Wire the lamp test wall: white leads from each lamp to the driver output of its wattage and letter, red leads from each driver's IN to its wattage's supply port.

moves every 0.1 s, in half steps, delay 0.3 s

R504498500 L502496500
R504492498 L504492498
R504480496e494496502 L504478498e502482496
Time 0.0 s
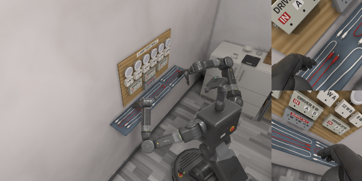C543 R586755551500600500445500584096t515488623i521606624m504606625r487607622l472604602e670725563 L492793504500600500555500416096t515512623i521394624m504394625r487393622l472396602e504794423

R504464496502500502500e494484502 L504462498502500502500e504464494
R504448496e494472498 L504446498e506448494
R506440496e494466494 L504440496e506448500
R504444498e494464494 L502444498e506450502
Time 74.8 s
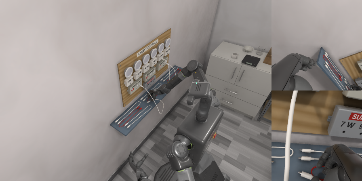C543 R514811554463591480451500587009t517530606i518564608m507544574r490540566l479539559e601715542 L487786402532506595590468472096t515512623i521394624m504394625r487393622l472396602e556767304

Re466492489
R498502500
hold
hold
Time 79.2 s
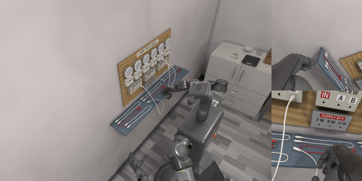C543 R547794541464591479449499586009t517530606i518564608m507544574r490540566l479539559e657756529 L487786402532506595590468472096t515512623i521394624m504394625r487393622l472396602e556767304

R478516497500496500500
R454534496498494500500
R420554504498492500500
R397560521500492500500
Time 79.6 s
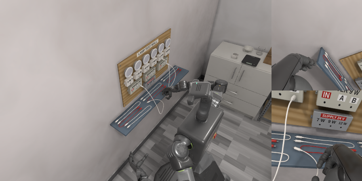C543 R547795541464591479449499586009t517530606i518564608m507544574r490540566l479539559e656756529 L487786402532506595590468472096t515512623i521394624m504394625r487393622l472396602e556767304

R384558545
R387546561
R407532562
R432522549
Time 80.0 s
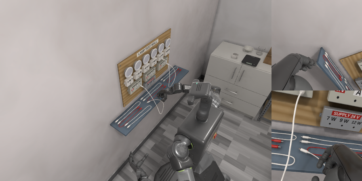C543 R534803542465590476444500583009t517530606i518564608m507544574r490540566l479539559e643774529 L487786402532506595590468472096t515512623i521394624m504394625r487393622l472396602e556767304

R463514530
hold
hold
hold
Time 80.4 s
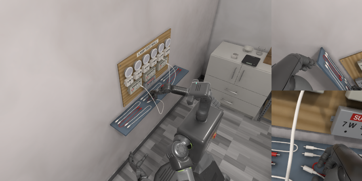C543 R516811551465591475443501582009t517530606i518564608m507544574r490540566l479539559e623783530 L487786402532506595590468472096t515512623i521394624m504394625r487393622l472396602e556767304

R500500504
R492506500500502500500
R480518491500506500500
R473528485500508500500
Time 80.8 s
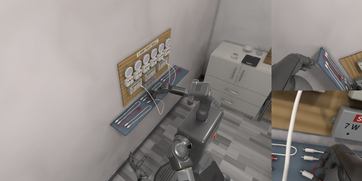C543 R514811553465591476444500583009t517530606i518564608m507544574r490540566l479539559e621783530 L487786402532506595590468472096t515512623i521394624m504394625r487393622l472396602e556767304

R475532485500508500500
R482532491
R492530496
R502524504
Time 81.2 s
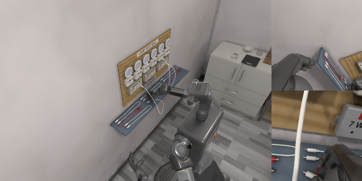C543 R511814552464591477446500584009t517530606i518564608m507544574r490540566l479539559e618786528 L487786402532506595590468472096t515512623i521394624m504394625r487393622l472396602e556767304

R514512511
R521508517
R525508517
hold
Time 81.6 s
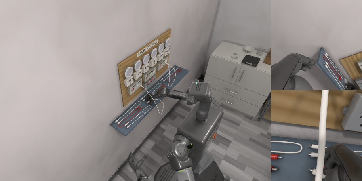C543 R509819550463590478448500585009t518530606i518564608m507544574r490540566l479539559e617788526 L487786402532506595590468472096t515512623i521394624m504394625r487393622l472396602e556767304

R498508500
R488508493t498499501i499500501
R488508493
R494508498
